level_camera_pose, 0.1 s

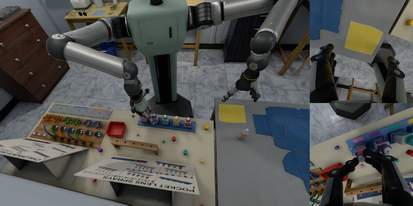R -152 700 453, 0 100 0, 90 0 -44, 13, tips 0 -14 144, 23 12 146, 0 16 146, -23 79 145. L 365 667 500, 0 100 1, -100 0 -5, 126, tips 0 76 145, 23 -74 147, 0 -74 147, -23 -74 147. Base. Camera 1557, -9 79 60, 99 12 0
R462675363500600500590500456013t500500500i500500500m500500500r500500500 L591667375500600501400500495126t500500500i500500500m500500500r500500500 B500500500

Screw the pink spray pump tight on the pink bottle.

R461675364500600501558500419000t500505499i500496499m500495499
